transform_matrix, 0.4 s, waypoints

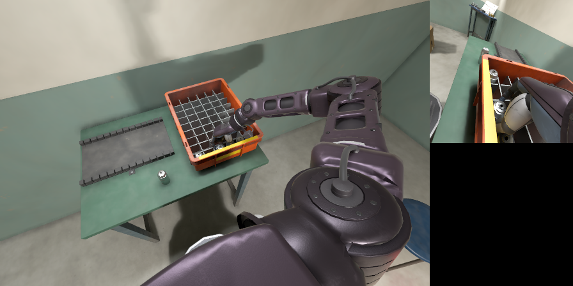R 411 -264 79, -19 17 -97, 68 73 -1, 21, tips 12 16 104, 12 62 105, 6 37 53, -8 35 47, -18 35 43. Base. Head -33 56. Camera 110 -42 663, 47 -30 -83, -55 -84 0
matrix: -0.708 0.680 -0.190 0.411 0.659 0.733 0.168 -0.264 0.253 -0.006 -0.967 0.079; gripper: 0.021; thumb: 0.012 0.016 0.104; index: 0.012 0.062 0.105; middle: 0.006 0.037 0.053; ring: -0.008 0.035 0.047; little: -0.018 0.035 0.043
base: 0.000 0.000 0.000
head: -0.579 0.976

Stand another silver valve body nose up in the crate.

matrix: -0.708 0.681 -0.189 0.411 0.659 0.733 0.169 -0.263 0.254 -0.005 -0.967 0.096; gripper: 0.022; thumb: 0.012 0.015 0.104; index: 0.012 0.063 0.105; ring: -0.009 0.036 0.047
head: -0.576 0.976
